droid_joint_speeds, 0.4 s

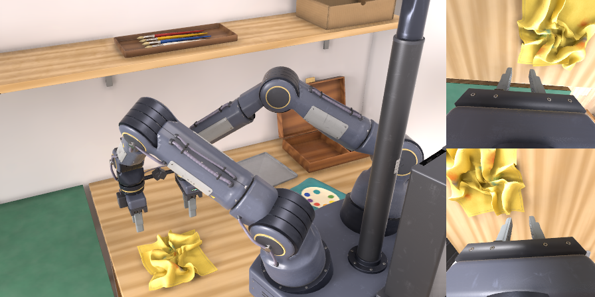R joints -46 75 -17 64 1 54 -35, 486 152 97, 0 0 -100, 96 -28 0, 36. L joints 19 48 10 85 -37 48 -94, 530 306 96, 0 0 -100, -96 27 0, 36. Torso joints 572. Base. Camera -443 748 962, 68 -53 -51, -63 -78 -2

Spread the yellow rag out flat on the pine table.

[0.07, 0.24, 0.05, -0.11, -0.04, -0.14, -0.08, 0.67, 0.05, 0.23, -0.04, -0.01, -0.12, -0.20, -0.12, 0.67, 0.000, 0.000, 0.000, 0.000]
